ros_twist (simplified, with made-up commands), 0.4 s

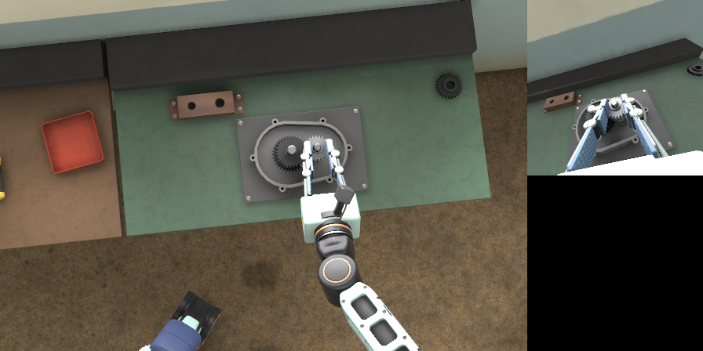R 547 114 111, 61 53 -58, 66 -75 0, 29. Camera 370 102 1427, 6 5 -100, 58 -82 -1

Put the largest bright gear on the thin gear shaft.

twist: {linear: {x: -0.018, y: -0.018, z: 0.018}, angular: {x: 0.00, y: 0.00, z: 0.00}}
gripper: {position: 0.029}
